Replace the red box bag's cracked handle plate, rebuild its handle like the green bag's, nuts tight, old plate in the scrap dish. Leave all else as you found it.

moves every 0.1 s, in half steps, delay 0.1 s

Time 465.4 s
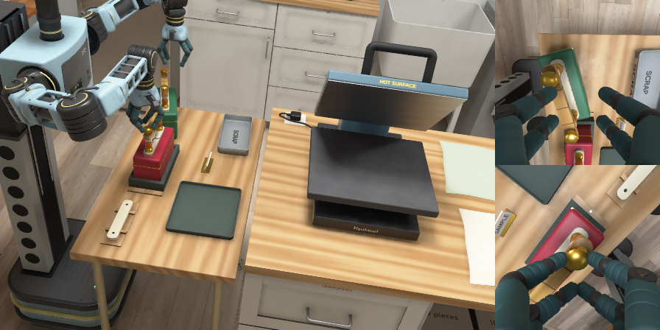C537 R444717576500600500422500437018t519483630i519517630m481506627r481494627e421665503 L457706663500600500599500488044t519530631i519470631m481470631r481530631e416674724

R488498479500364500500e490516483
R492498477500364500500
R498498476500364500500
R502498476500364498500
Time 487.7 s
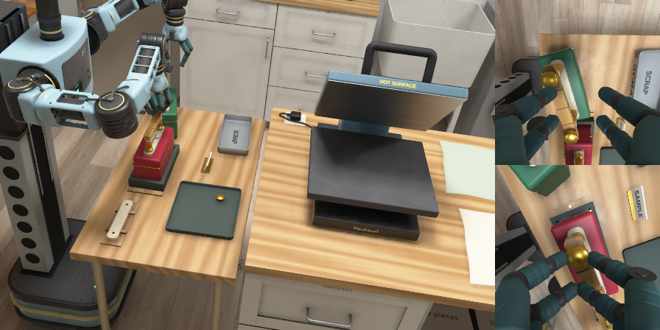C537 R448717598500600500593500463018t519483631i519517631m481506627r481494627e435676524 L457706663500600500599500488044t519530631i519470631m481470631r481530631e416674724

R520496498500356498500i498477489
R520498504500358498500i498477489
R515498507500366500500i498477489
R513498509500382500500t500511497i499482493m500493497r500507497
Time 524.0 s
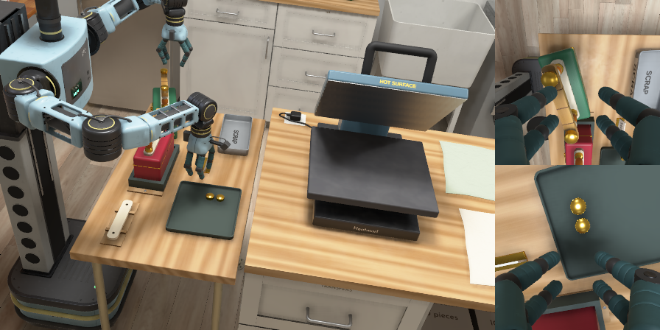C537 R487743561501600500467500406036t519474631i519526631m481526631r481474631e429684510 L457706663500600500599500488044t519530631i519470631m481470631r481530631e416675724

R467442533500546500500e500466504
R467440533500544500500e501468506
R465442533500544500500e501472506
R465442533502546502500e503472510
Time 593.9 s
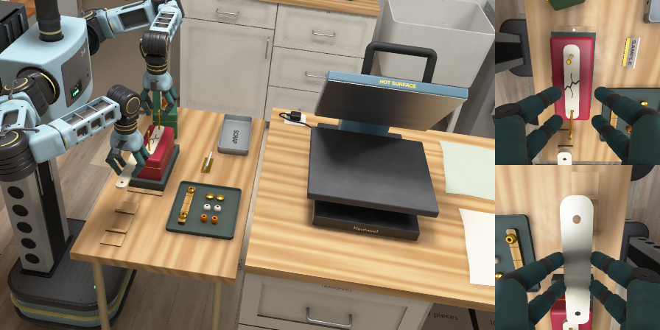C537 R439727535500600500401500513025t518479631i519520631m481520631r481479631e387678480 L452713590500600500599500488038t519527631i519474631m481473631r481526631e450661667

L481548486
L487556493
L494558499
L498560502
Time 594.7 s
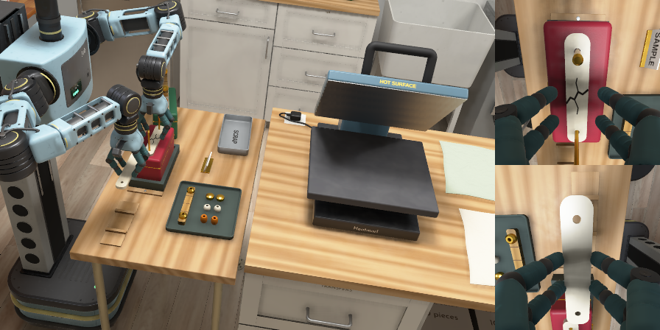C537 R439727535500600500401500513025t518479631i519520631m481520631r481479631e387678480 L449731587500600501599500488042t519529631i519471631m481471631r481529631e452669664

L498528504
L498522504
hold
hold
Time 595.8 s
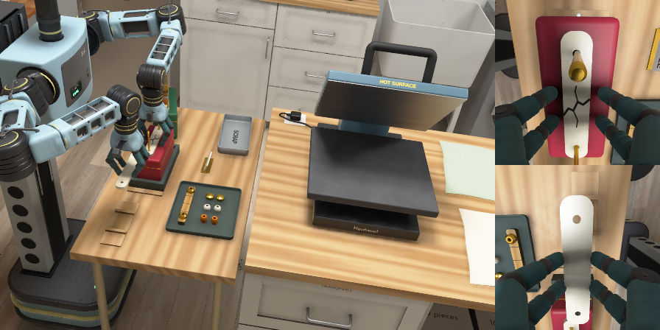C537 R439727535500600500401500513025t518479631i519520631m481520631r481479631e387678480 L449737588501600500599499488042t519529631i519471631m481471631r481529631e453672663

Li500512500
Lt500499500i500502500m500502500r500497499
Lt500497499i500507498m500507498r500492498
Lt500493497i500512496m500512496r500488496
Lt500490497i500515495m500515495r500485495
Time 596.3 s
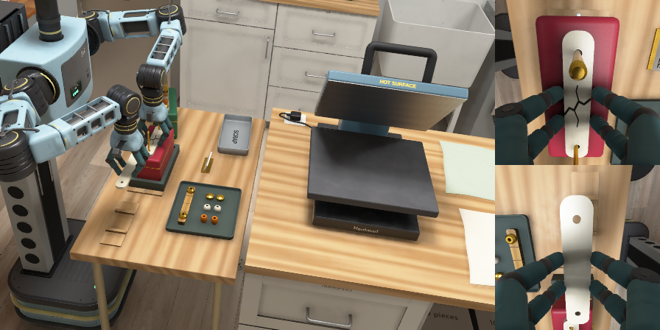C537 R439727535500600500401500513025t518479631i519520631m481520631r481479631e387678480 L449737588501600500599499488029t519523631i519478631m481478631r481522631e453672663

hold
Lm500513496
L500498502
L500492502
L500488502
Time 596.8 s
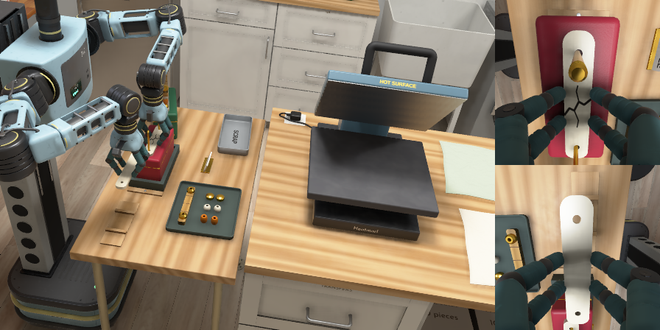C537 R439727535500600500401500513025t518479631i519520631m481520631r481479631e387678480 L449737588500600500599500488024t519520630i519480630m481479630r481520630e453671663

L498482502
L498476502
L498472502
L500468502t500497500m500510497r500488497
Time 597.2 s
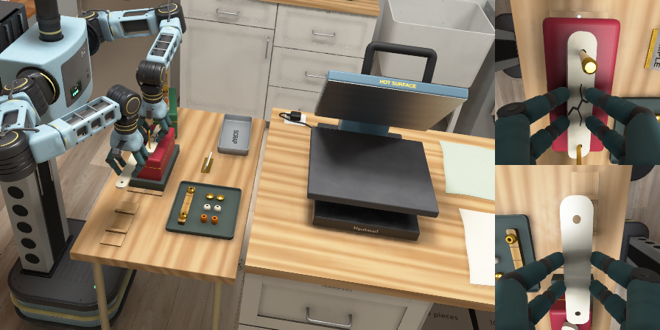C537 R439727535500600500401500513025t518479631i519520631m481520631r481479631e387678480 L449735588500600500599500488014t519515628i519484629m481483629r481517630e453670664

Ri500487496m500486495r500514495 L500464502t500497500i500506499m500511497r500488497
L500468502t500496500i500505500
L498478502t500505503i500490505m500490504r500511504
Lt500507503m500490504
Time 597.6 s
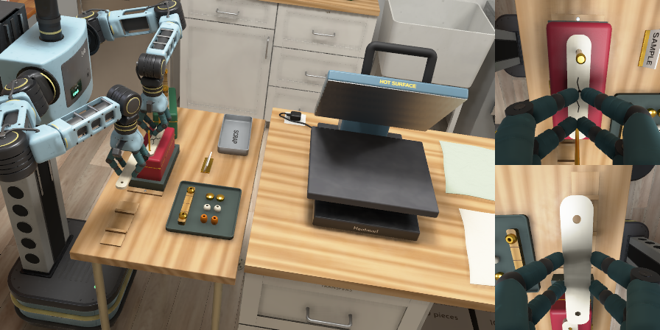C537 R439727535500600500401500513025t518479631i519520631m481520631r481479631e387678480 L449729587501600500599499488001t519511628i519494626m481493627r481506627e452668664

hold
hold
Lt500502501i500497501m500497501r500503501
Lt500510503i500490503m500489503r500510503
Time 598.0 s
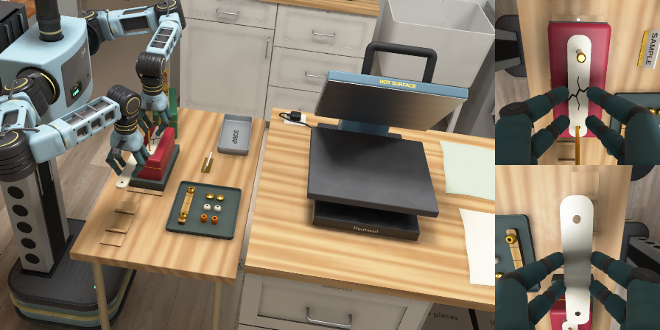C537 R439727535500600500401500513025t518479631i519520631m481520631r481480631e387678480 L449728587501600500599500488018t519517631i519483631m481484631r481517631e452668664

Lt500523504i500474504m500473505r500526505
Lt500535502i500460501m500464502r500536502
Lt500535498i500460497m500464498r500536498
Lt500524496m500475496r500525496
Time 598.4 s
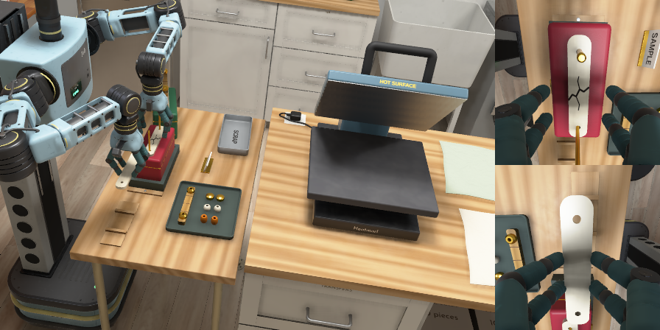C537 R439727535500600500401500513025t518479631i519520631m481520631r481480631e387678480 L449728587501600500599500488075t519546635i519455635m481456635r481544635e452668664

Lt500515496m500483496r500517496
Lt500507498m500491498r500509498
hold
Lt500491500i500508500m500508500r500492500
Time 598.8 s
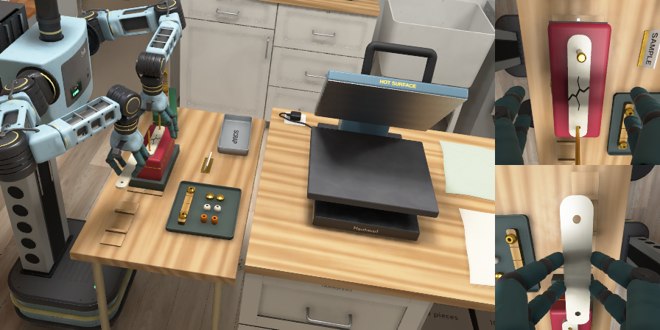C537 R439727535500600500401500513025t518479631i519520631m481520631r481480631e387678480 L449728587500600500599500488112t519565631i519435631m481436631r481564631e452668664

Lt500488500i500512500m500512500r500488500
Lt500489500i500512500m500511500r500489500
Lt500489499i500511499m500510499r500490499
Lt500489499i500511500m500510500r500489500
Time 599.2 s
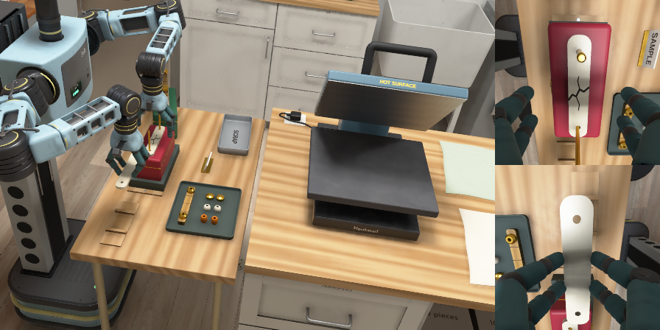C537 R439727535500600500401500513025t518479631i519520631m481520631r481480631e387678480 L449728587500600500599500488091t519554631i519446631m481446632r481554632e452668664

Lt500488493i500511494m500511496r500489496
Lt500486486i500513488m500511490r500488489
Lt500484483i500517482m500515485r500485484
Lt500487486i500514485m500515484r500485484
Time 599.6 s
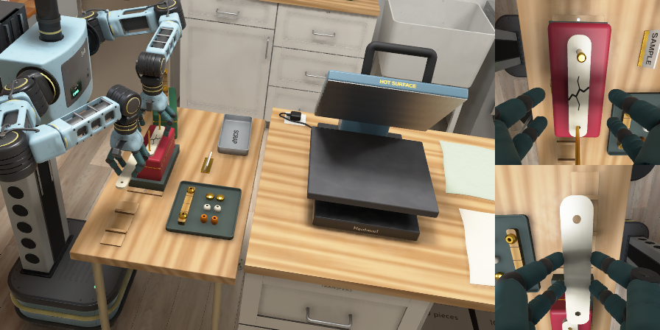C537 R439727535500600500401500513025t518479631i519520631m481520631r481480631e387678480 L449728587500600500599500488060t519537622i519461624m481459626r481540626e452668664

Lt500495494i500510489m500512487r500489488
Lt500497497i500504495m500505494r500495494
Li500502498m500503497r500497497
Lt500498499i500502500m500502500
Lt500500499i500501499m500500499r500500499
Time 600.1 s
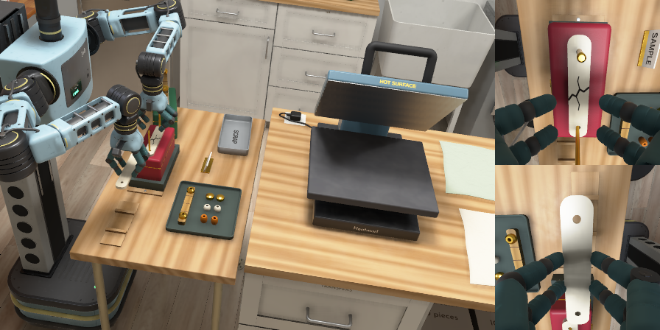C537 R439727535500600500401500513025t518479631i519520631m481520631r481480631e387678480 L449728587500600500599500488038t519527612i519473611m481472612r481527612e452668664

Lt500499499i500502499m500502499r500498499
Lt500501500i500500499m500500499r500500499
Li500499500
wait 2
L500508504
L500520504
L500532504498500502500
L499542506
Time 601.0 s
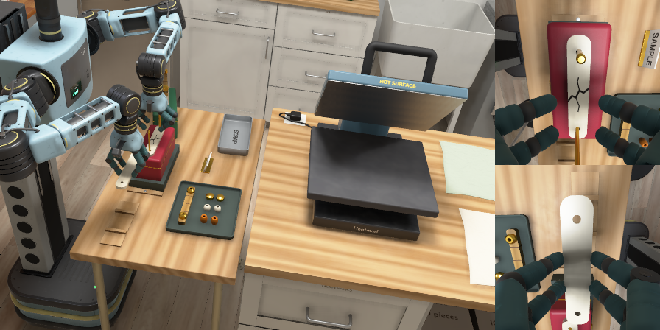C537 R439727535500600500401500513025t518479631i519520631m481520631r481480631e387678480 L449729588500600500599500488037t519527611i519474611m481473611r481526610e452668664

L499546506
L499546506
L500538504
L500528502
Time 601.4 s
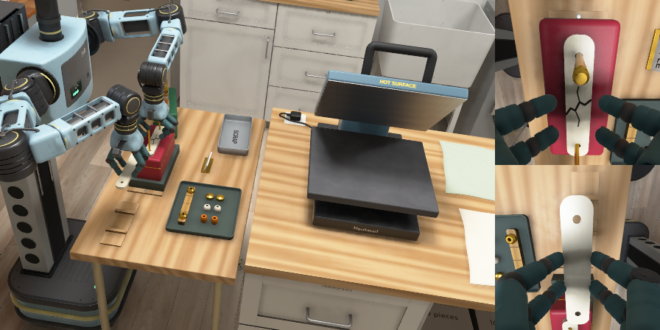C537 R439727535500600500401500513025t518479631i519520631m481520631r481480631e387678480 L449736588500600500599500488037t519527611i519474611m481473611r481526610e453672664

L500522502
L500516502
L498510502
hold
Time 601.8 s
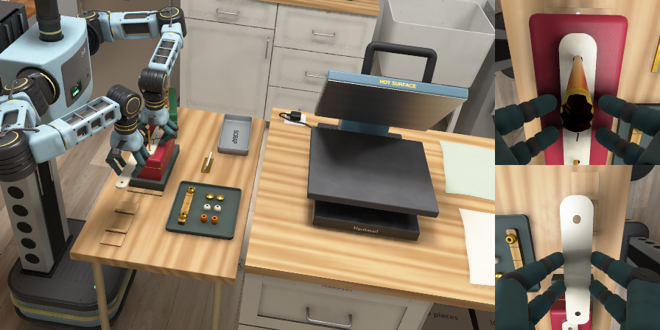C537 R439727535500600500401500513025t518479631i519520631m481520631r481480631e387678480 L449741588500600500599500488037t519527611i519474611m481473611r481526610e453674664

hold
hold
Lt500496498i500504498m500504498r500495499
Lt500499500i500501500m500501500r500499500
Rt500508498i500488497r500515494 Lt500497499i500504498m500504498r500496498
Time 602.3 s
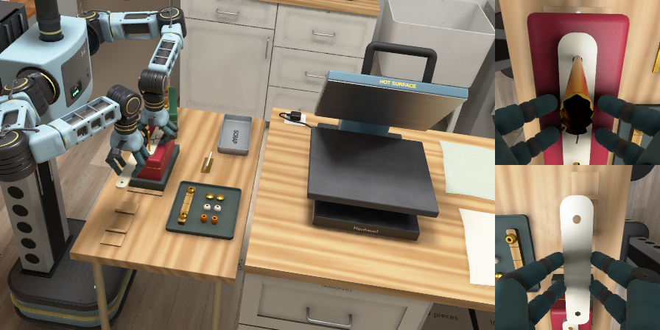C537 R439727535500600500401500513025t518479631i519520631m481520631r481480631e387678480 L449742588500600500599500488034t519525610i519475610m481475610r481524610e453674664

Lt500497498i500505497m500505497r500496497
Lt500497499i500503499m500507499r500494499
Lt500495500i500505500
Li500504501m500499501r500501501
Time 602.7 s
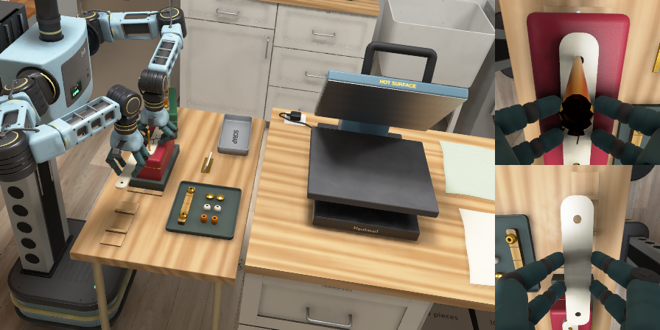C537 R439727535500600500401500513025t518480631i519521631m481521631r481480630e387678480 L449742588500600500599500488028t519522609i519478608m481479609r481521608e453674664

Lt500500499i500501499m500502498r500499499
Lt500499498i500503498m500505497r500496498
Lt500498498i500503497m500506497r500495497
Lm500505498
L498494504m500504498r500496498
L498488504
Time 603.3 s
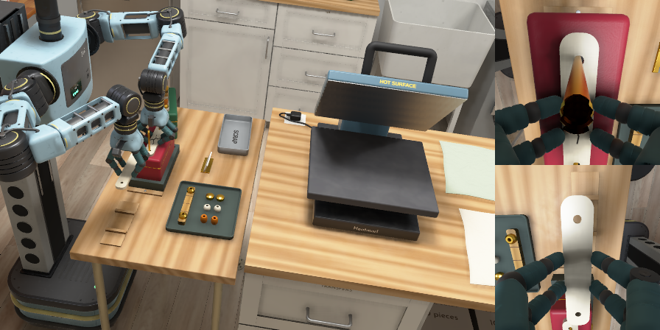C537 R439727535500600500401500513025t518480631i519521631m481521631r481480630e387678480 L449742588500600499599500488025t519521609i519480608m481480609r481520608e453674664

L498484502
L498482502t500498499i500503500m500503499r500497499
L500476502r500498500
L500474502t500498501i500500502m500499502r500501502
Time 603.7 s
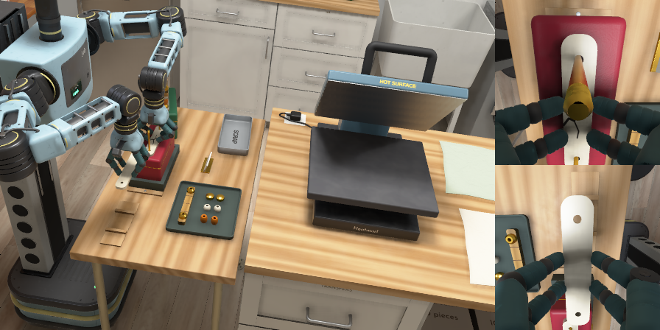C537 R439727535500600500401500513025t518480631i519521631m481521631r481480630e387678480 L449740588500600499599500488020t519519608i519482607m481484607r481516607e453673664

L500470502t500500501i500500501m500500501r500500501
L498466502t500499502i500499502m500499502r500501502
L498468502t500499500i500502500m500502500r500498500
L498476504t500499501i500500501m500499501r500501501
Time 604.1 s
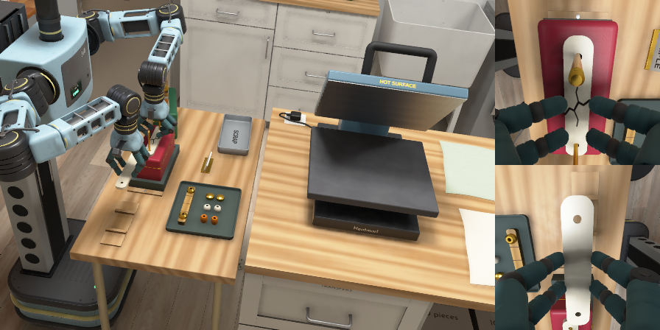C537 R439727535500600500401500513025t518480631i519521631m481521631r481480630e387678480 L449735588500600499599500488018t519518609i519483608m481484608r481516608e453671665

hold
L498494502
hold
hold
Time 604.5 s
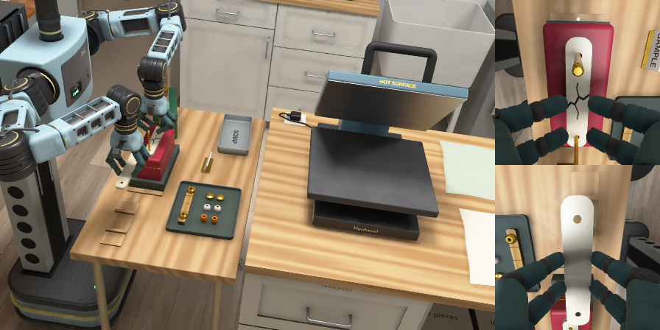C537 R439727535500600500401500513025t518480631i519521631m481521631r481480630e387678480 L449732588500600499599500488017t519517609i519484609m481483609r481517609e452670665

Lt500501501i500498502m500499502r500501502
Lt500509510i500491511m500491511r500509511
Lt500525520i500474521m500474521r500526521
Lt500540519i500463520m500464520r500536520
Rt500507498i500486495m500485494r500514495 Lt500539511i500461512m500461512r500539512
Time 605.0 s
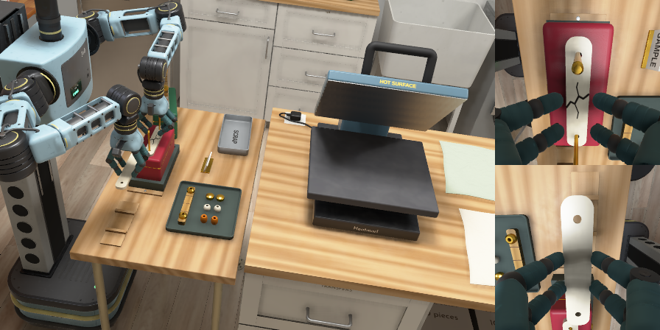C537 R439727535500600500401500513025t518480631i519521631m481521631r481480630e387678480 L449732588500600500599500488027t519522616i519479615m481479615r481521615e452670665

Li500475504m500475504r500525504
hold
Li500493499m500493499r500506499
Lr500504499
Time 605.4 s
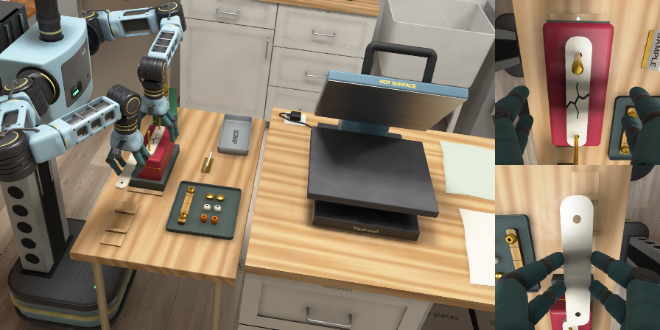C537 R439727535500600500401500513025t518480631i519521631m481520630r481480630e387678480 L449732588500600500599500488111t519565631i519438632m481438632r481562632e452670665

Lt500491500i500509500m500509500r500491500
Lt500488500i500512500m500512500r500488500
Lt500489500
Lt500490499i500510499m500510499r500490499
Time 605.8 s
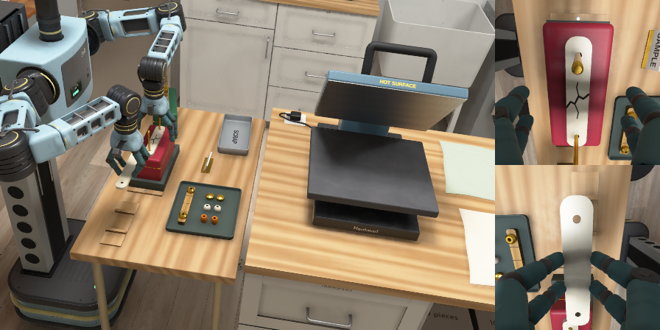C537 R439727535500600500401500513025t518480631i519520631m481520630r481480630e387678480 L449732588500600500599500488099t519558632i519442632m481442632r481557632e452670665

Lt500490499i500510499m500510499r500489499
Lt500489500i500511500m500511500r500489500
Lt500488500i500512500m500512500r500488500
Lt500488500i500512500m500512500r500487500
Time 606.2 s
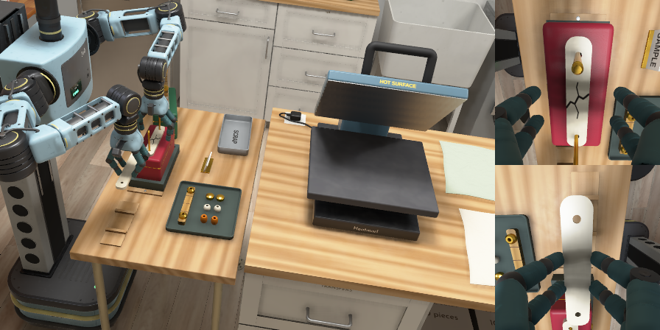C537 R439727535500600500401500513025t518480631i519520631m481520630r481480630e387678480 L449732588500600500599500488075t519545631i519454631m481454631r481545631e452670665

Lt500488500i500512500m500512500r500488500
Lt500489500i500512500m500512500r500488500
Lt500497500i500504500m500504500r500496500
Lt500498500i500502500m500502500r500498500
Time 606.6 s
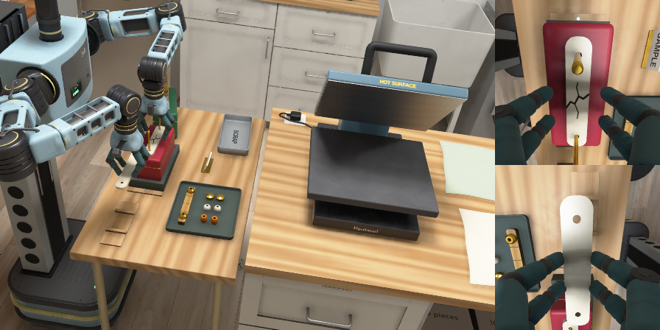C537 R439727535500600500401500513025t518480631i519520631m481520630r481480630e387678480 L449732588500600500599500488050t519532631i519466631m481466631r481533631e452670665

Lt500498499i500503499m500503499r500497499
Lt500493498i500509498m500509498r500491498
Lt500499500i500501500m500501500r500499500
Lt500496500i500506499m500506499r500494499
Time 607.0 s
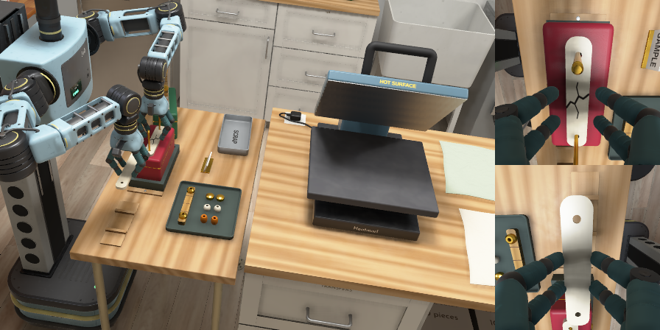C537 R439727535500600500401500513025t518480631i519520631m481520630r481480630e387678480 L449732588500600500599500488035t519525630i519474630m481474630r481525630e452670665

L498502502t500501501i500499501m500499501r500502501
L498510500
L496518498
L496522498500502498500
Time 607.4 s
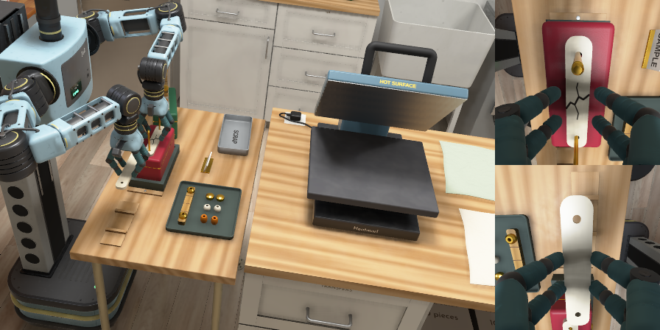C537 R439727535500600500401500513025t518480631i519520631m481520630r481480630e387678480 L449732588500600500599500488035t519525631i519474631m481474631r481525631e452670665

L496520498t500501500
L498518500
L498516502500500500500
hold
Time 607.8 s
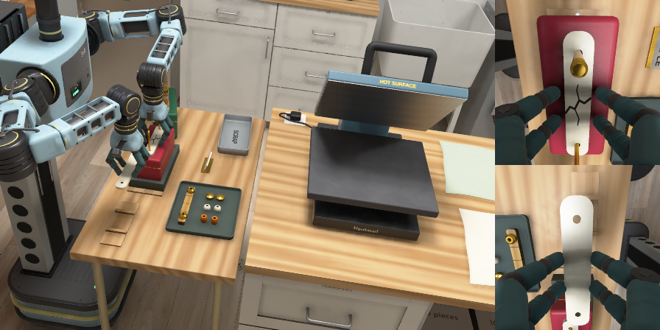C537 R439727535500600500401500513025t518480631i519520631m481520630r481480630e387678480 L449736587500600500599500487037t519526631i519474631m481473631r481526631e453672663

hold
hold
Lt500495500i500505500m500505500r500495500
hold
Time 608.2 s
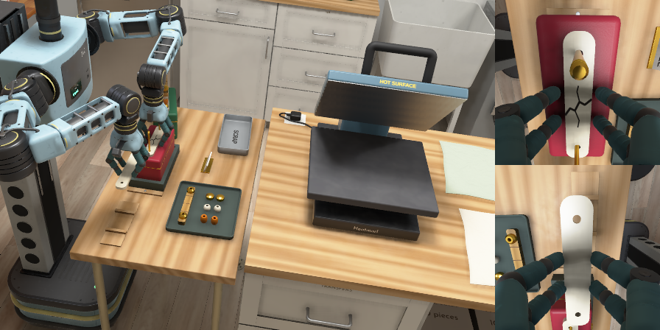C537 R439727535500600500401500513025t518480631i519520631m481520630r481480630e387678480 L449737587500600500599500488037t519527631i519474631m481474631r481526631e453672663

Lt500495500i500505500m500505500r500495500
Lt500495500i500505500m500505500r500495500
Lt500498500i500502500m500502500r500498500
Lt500497499i500506498m500506498r500494498
Lt500494497i500512496m500511496r500489496
Lt500491497i500515495m500515495r500485495
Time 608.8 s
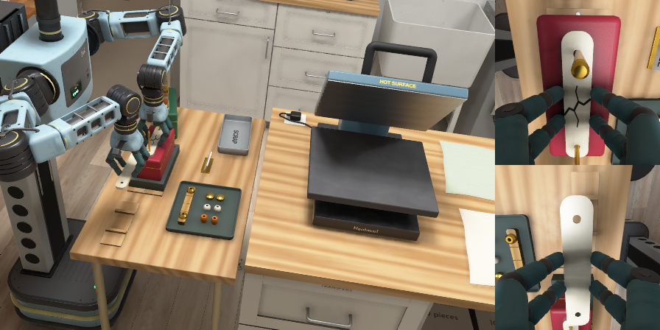C537 R439727535500600500401500513025t518480631i519520631m481520630r481480630e387678480 L449737587500600500599500488027t519521631i519478631m481478631r481521631e453672663

hold
hold
L498498502
L498494502
L498490502
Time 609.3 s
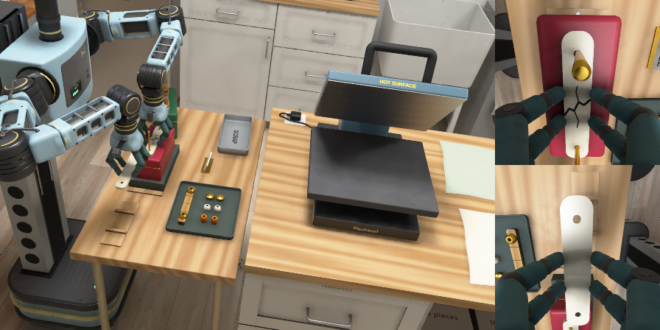C537 R439727535500600500401500513025t518480631i519520631m481520630r481480630e387678480 L449737587500600500599500488024t519520630i519479631m481480631r481520631e453672663

L498488502
L498490502
hold
hold
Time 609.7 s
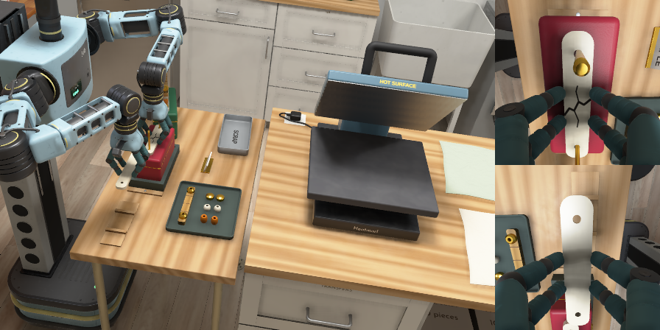C537 R439727535500600500401500513025t518480631i519520631m481520630r481480630e387678480 L449736587500600500599500488024t519520630i519480631m481480631r481520631e453671664

hold
L500492502
L498482502
L498472502
L498464502
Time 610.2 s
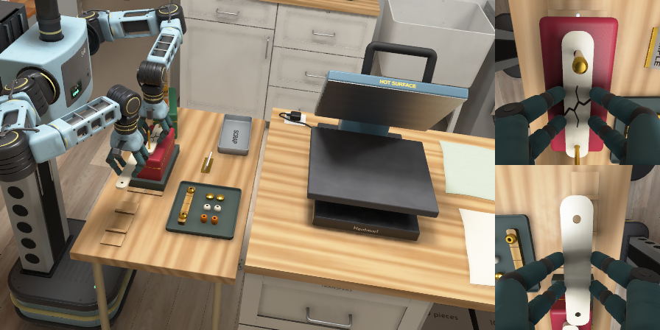C537 R439727535500600500401500513025t518480631i519520631m481520630r481480630e387678480 L449735587500600500599500488024t519520630i519480631m481480631r481520631e453671664

L498460502
L498460502
L500460502
L498462502
